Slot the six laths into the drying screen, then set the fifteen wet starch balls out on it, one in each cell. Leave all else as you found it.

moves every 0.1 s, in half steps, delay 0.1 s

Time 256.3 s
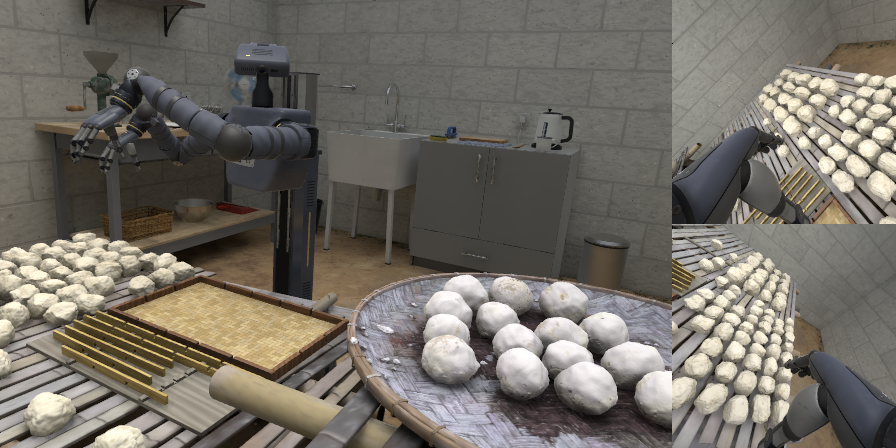C514 R316574701500600500429500429096t515488623i521606624m504606625r487607622l472604602e343570785 L349548584500600500571500571096t515512623i521394624m504394625r487393622l472396602e437533579

Li502500500m502500500r501558481l504543504
Li502500500r502560455l507563481
Lr503539449l506551456
Ll503523456
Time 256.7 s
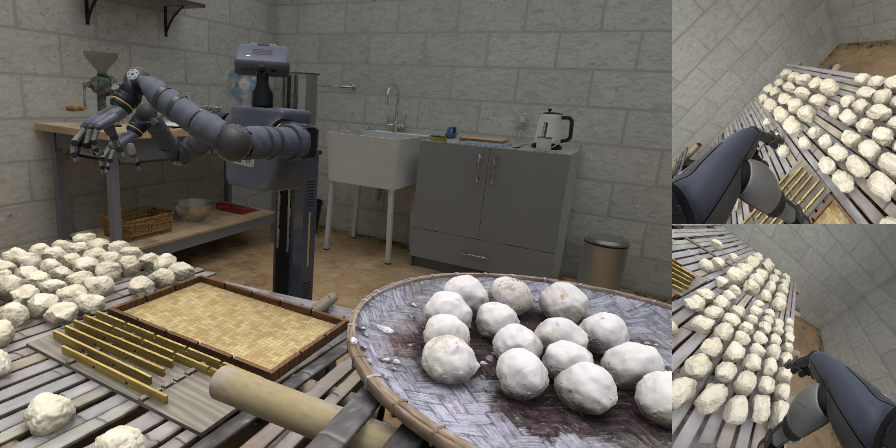C514 R316574701500600500429500429096t515488623i521606624m504606625r487607622l472604602e343570785 L350548584500600500571500571096t515512623i523395624m506394625r489456592l477451597e437533579

Li501500500r501501488
Lr500500497l500499494
Lr500499496l500499497
L500504498
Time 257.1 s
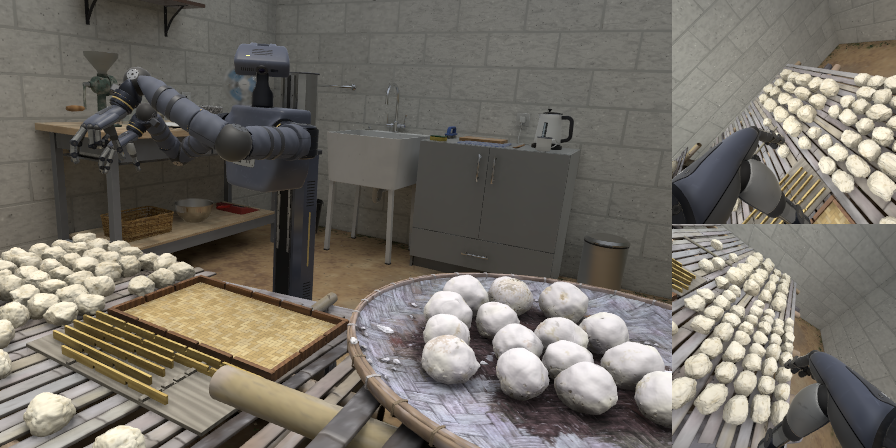C514 R316574701500600500429500429096t515488623i521606624m504606625r487607622l472604602e343570785 L349548584500600500571500571096t515512623i524395624m506394625r490460569l479462562e437533579

L501510494502500502500r500500498
L499520490504502504500e506526495
L500528482505502506500e510542495
L502538476507502509500e517552493
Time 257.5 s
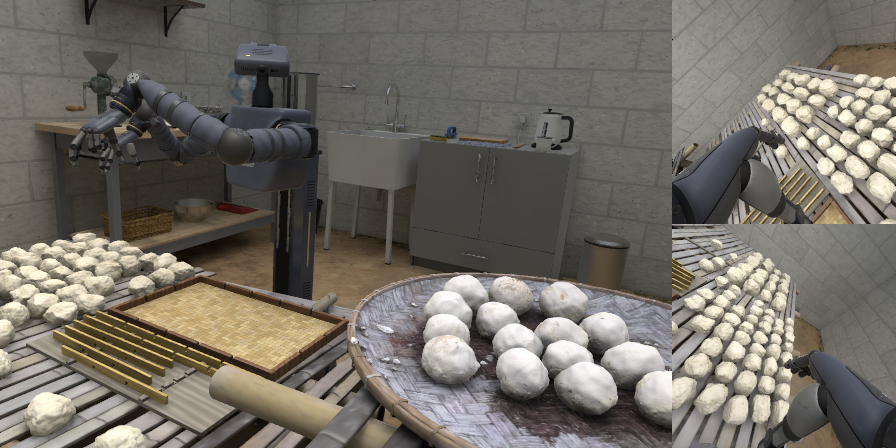C514 R316574701500600500429500429096t515488623i521606624m504606625r487607622l472604602e343570786 L349551583498600502571500570096t515512623i524395624m506394625r490460566l478461560e438536578

L505548470509500511500e523562494
L509556465509500511500e528572496
L514562457507498513500e534578499
L520568450505496512500e542582502
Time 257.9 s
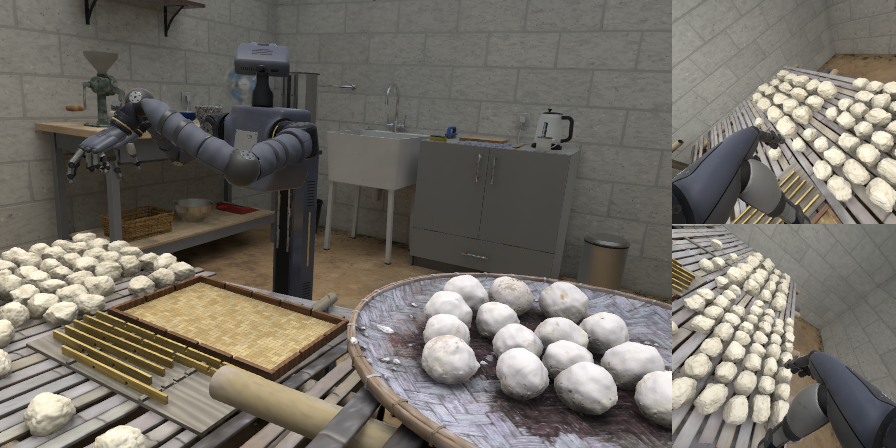C514 R316574701500600500429500429096t515488623i521606624m504606625r487607622l472604602e343569786 L350561576490599508572501570096t515512623i524395624m506394625r490460566l478461560e443549577

L529576442505494512500e550584506
L540580437503492512500e557586511
L552584434499490510500e563584517
L562586433495488508500e568580522
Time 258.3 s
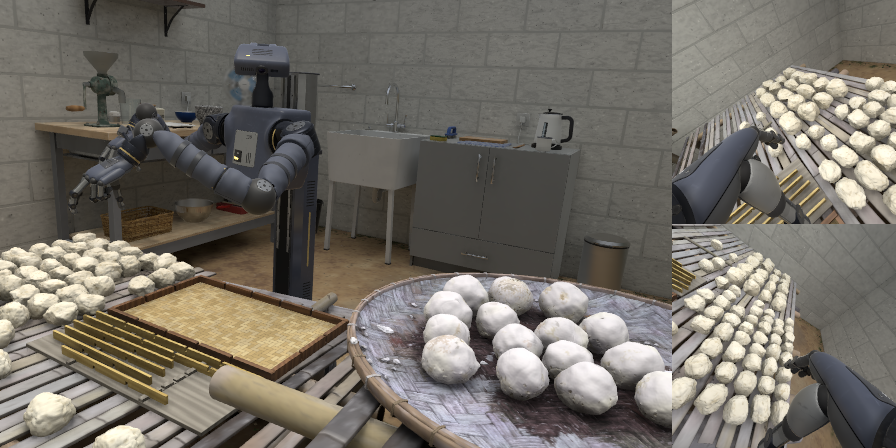C514 R316575701500600500429500429096t515488623i521606624m504606625r487607622l472604602e343570785 L357578563481598510568506574096t515512623i524395624m506394625r490460566l478461560e453567578

L572584432494486505500e574572526
L580582435492486503500e576566531
L588578435488486501500e577556533
L594572440486486499500e575548533
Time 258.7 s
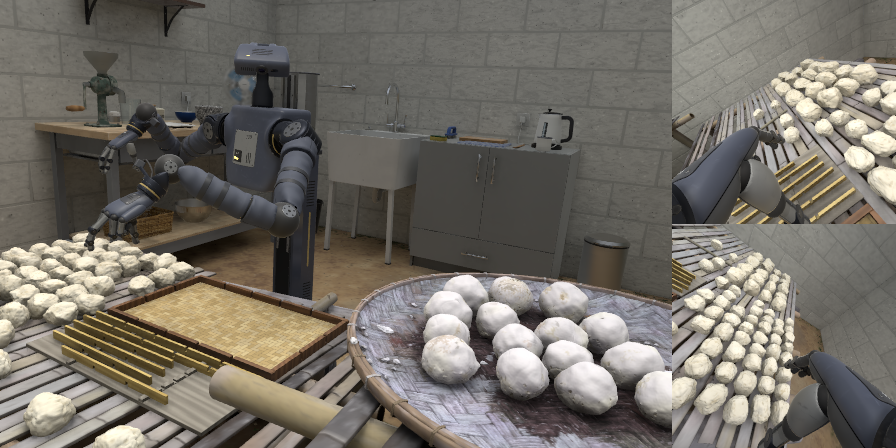C514 R316574701500600500429500429096t515488623i521606624m504606625r487607622l472604602e343570785 L373596548477597503560512579096t515512623i524395624m506394625r490460566l478461560e469583584

L595564446486486495500e571538532
L590556454485488493500e566530532
L586546459485490493500e562522529
L579538469487492493500e554516527
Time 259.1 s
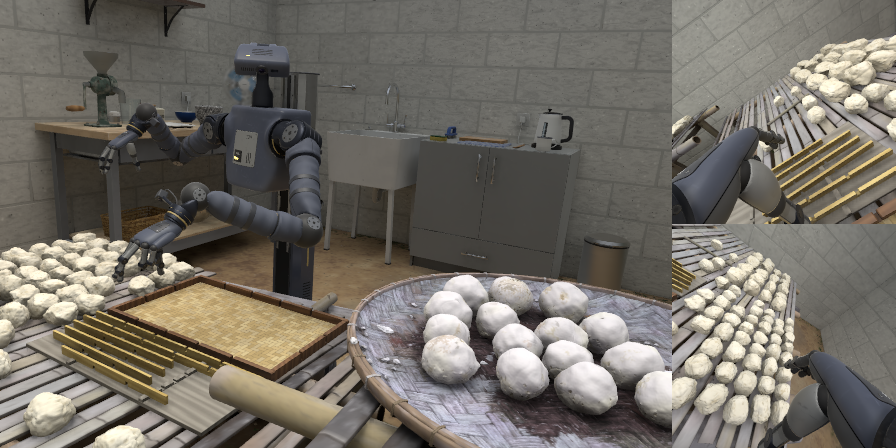C514 R316574701500600500429500429096t515488623i521606624m504606625r487607622l472604602e343570785 L393609536480598490553519583096t515512623i524395624m506394625r490460566l478461560e485592591

L569530474487494491500e546510524
L556522479489496491500e534506519
L541514486493498493500e527504514
L527508492496498496500
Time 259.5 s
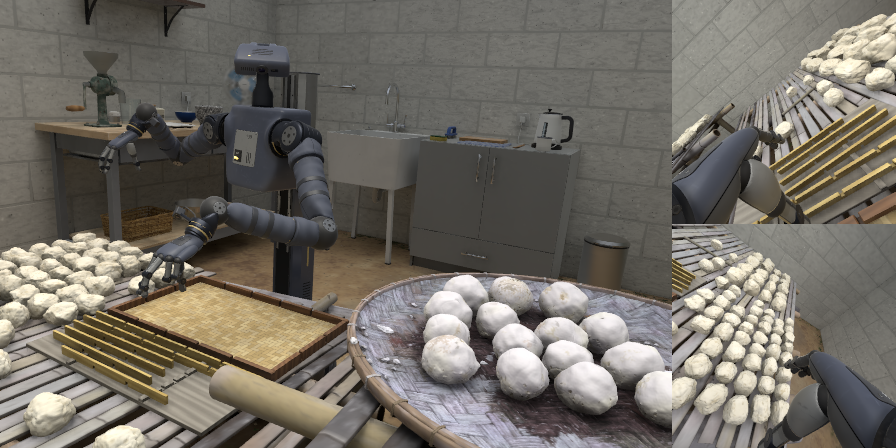C514 R316574701500600500429500429096t515488623i521606624m504606625r487607622l472604602e343569785 L407615531486597481551523583096t515512623i524395624m506394625r490460566l478461560e495594596

L512504495498498498500
hold
hold
hold
L500518500t500492501i500512501m500508500
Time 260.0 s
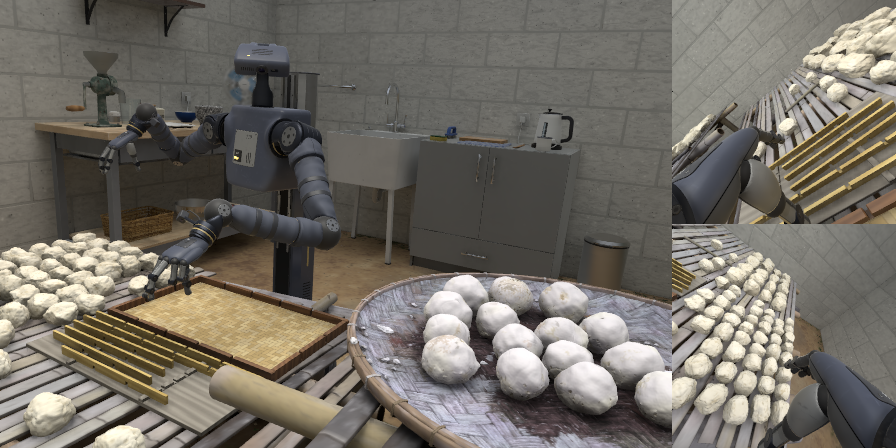C514 R316575701500600500429500429096t515488623i521606624m504606625r487607622l472604602e343570786 L410616530488597479550524583096t515512623i524395624m506394625r490460566l478461560e497594597

L502538500t500488501i500515501m500512500
L502562500t500488501i500513500m500512500
L504576498t500488500i500511500m500512500
L504580496t500487500i500512500m500512500
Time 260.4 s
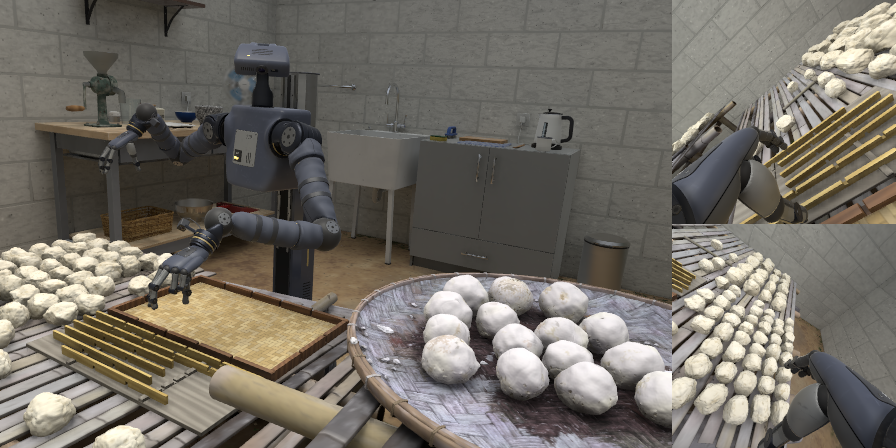C514 R316574701500600500429500429096t515488623i521606624m504606625r487607622l472604602e343570786 L410623529488597480550524583079t515501624i524409625m506405625r490460566l478461560e498596599

L502574498t500487500i500513500m500512500
L500556500498500502500t500488500i500512500m500512500
L500536500t500489500i500512500m500512500
L500518500t500490500i500512500m500512500
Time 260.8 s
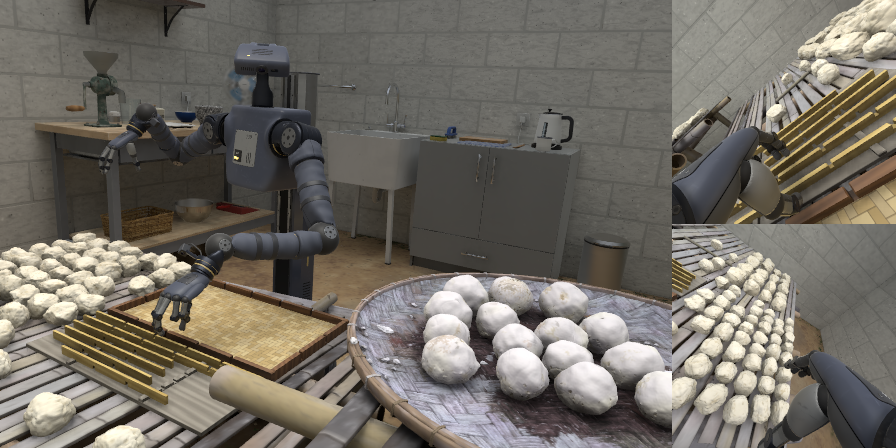C514 R316574701500600500429500429096t515488623i521606624m504606625r487607622l472604602e343570785 L411639529487597479550524583050t515487624i524423625m506419625r490460566l478461560e496600604

Lt500491500i500512500m500512500
Lt500490500i500506500m500512500
Lt500490500i500505500m500505500
Lt500496500m500505500
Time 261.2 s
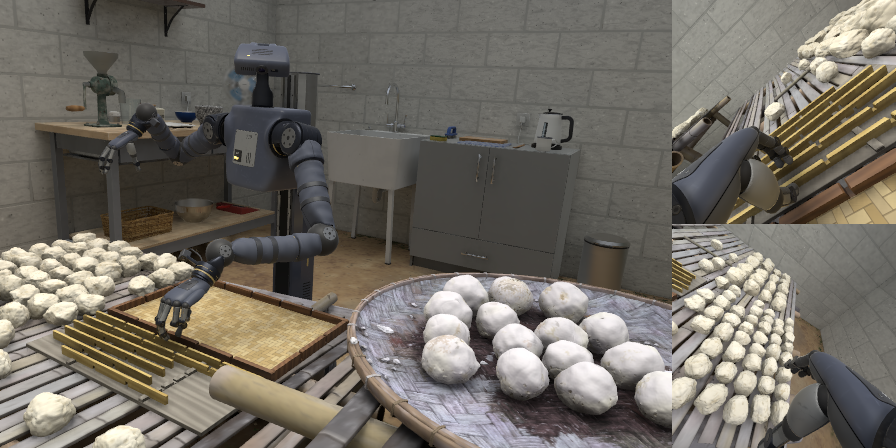C514 R316574701500600500429500429096t515488623i521606624m504606625r487607622l472604602e343570785 L411641529487597479550525583024t515475625i524437626m506434626r490460566l478461560e496601605

Lt500496500
Lt500497499i499503499m500503499r500500499
Lt500497500i499500500m500501500
Lt500494498i499503499m500503499l501500499
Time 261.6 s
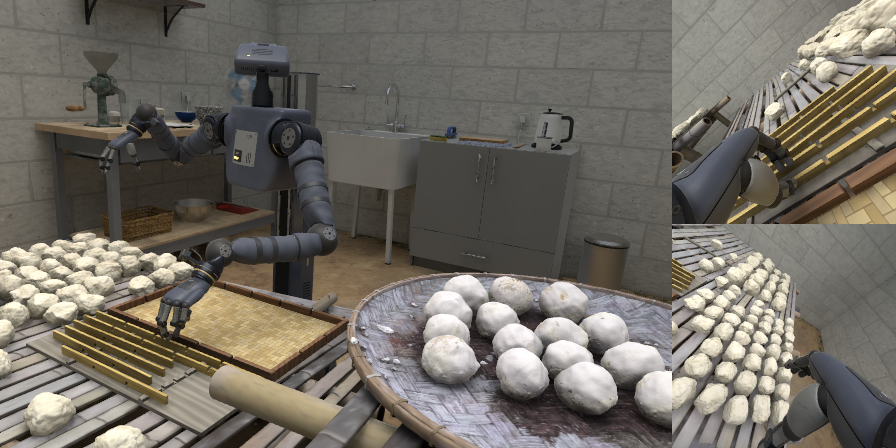C514 R316574701500600500429500429096t515488623i521606624m504606625r487607622l472604602e343570785 L411641529487597479550525583014t515469624i524440625m506439625r490460566l478461560e496601605

Lt500499500i500499500m501500500
hold
hold
L498514502r500500501
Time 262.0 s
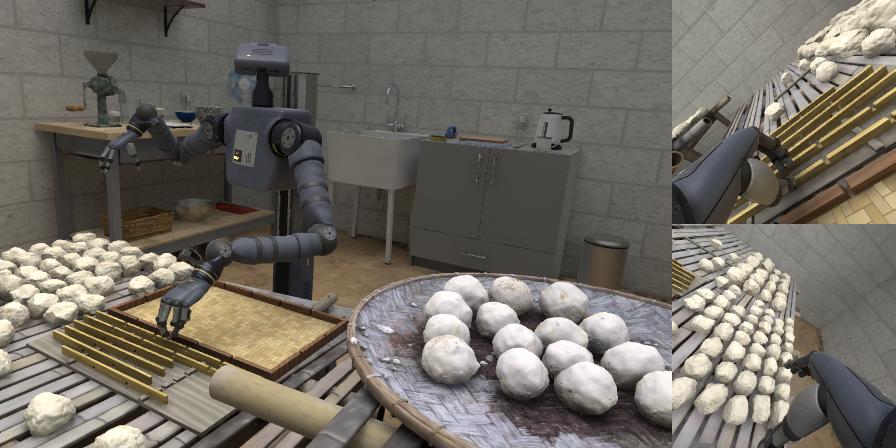C514 R316574701500600500429500429096t515488623i521606624m504606625r487607622l472604602e343570785 L411641529487597479550525583011t515466624i523440625m507440625r490460566l479461559e496601605

L498526504
L497530506
L498524502
L500514500
